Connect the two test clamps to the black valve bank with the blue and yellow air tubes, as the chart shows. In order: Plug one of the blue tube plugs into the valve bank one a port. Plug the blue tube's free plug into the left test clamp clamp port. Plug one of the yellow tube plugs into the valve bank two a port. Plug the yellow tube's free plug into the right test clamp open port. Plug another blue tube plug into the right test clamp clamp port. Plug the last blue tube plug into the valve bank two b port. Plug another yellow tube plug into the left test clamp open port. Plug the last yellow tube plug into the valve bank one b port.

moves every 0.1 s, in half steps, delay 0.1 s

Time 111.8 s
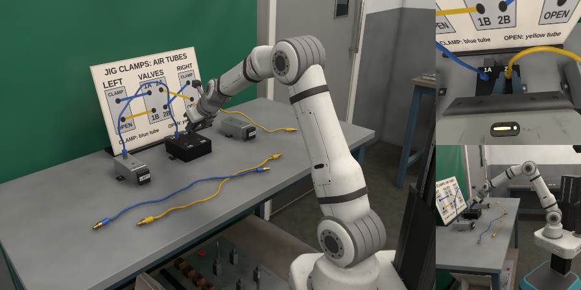C526 R471634561455573551575500566013e541552458

R498510499499500497500
R498518499
R498522499496500499500
R497526501
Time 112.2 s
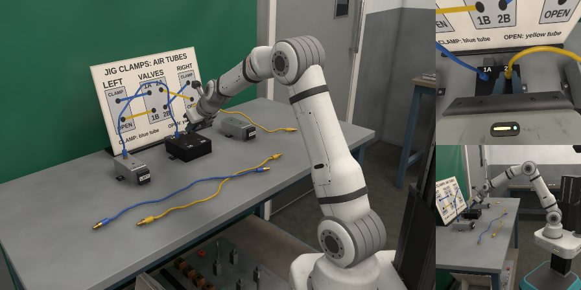C526 R471635561455574551575500566013e541552459

R497530501495500496500
R497528501
hold
hold
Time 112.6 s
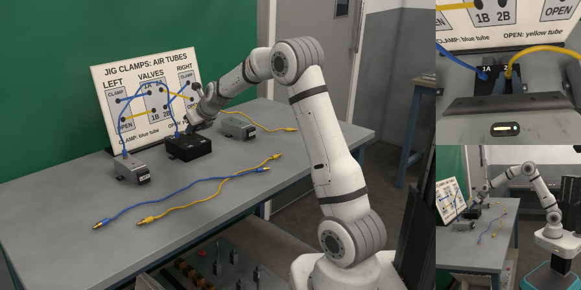C526 R471636561455574551575500566013e540552459

R500516500496500499500
R500508500498500499500
R500502500
R500496500498500499500
